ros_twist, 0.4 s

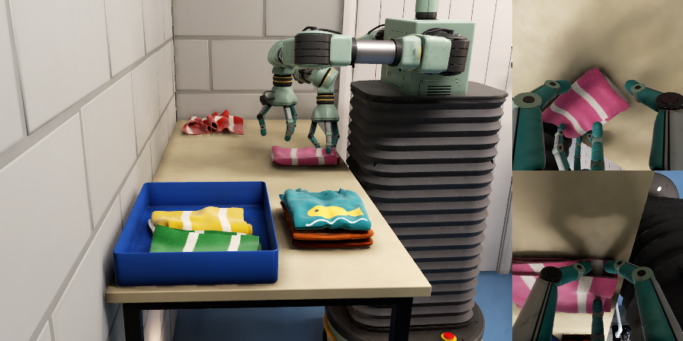R 285 -107 22, 0 22 -97, -85 52 12, 55, tips 0 -19 146, 17 10 146, -59 34 146. L 449 -17 103, 1 1 -100, 97 -25 1, 89, tips 0 53 147, 45 -26 146, -45 -26 147. Base. Camera 660 1574 506, -8 -95 -31, -100 8 1

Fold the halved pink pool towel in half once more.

right_twist: {linear: {x: 0.000, y: -0.002, z: 0.001}, angular: {x: 0.06, y: -0.01, z: 0.00}}
right_gripper: {position: 0.057}
right_thumb: {thumb_x: 0.000, thumb_y: 0.000, thumb_z: 0.000}
right_index: {index_x: 0.000, index_y: 0.000, index_z: 0.000}
right_middle: {middle_x: 0.000, middle_y: 0.000, middle_z: 0.000}
left_twist: {linear: {x: 0.000, y: 0.000, z: 0.000}, angular: {x: 0.00, y: 0.00, z: 0.00}}
left_gripper: {position: 0.090}
left_thumb: {thumb_x: 0.000, thumb_y: 0.000, thumb_z: 0.000}
left_index: {index_x: 0.000, index_y: 0.000, index_z: 0.000}
left_middle: {middle_x: 0.000, middle_y: 0.000, middle_z: 0.000}
cmd_vel: {linear: {x: 0.000, y: 0.000}, angular: {z: 0.000}}
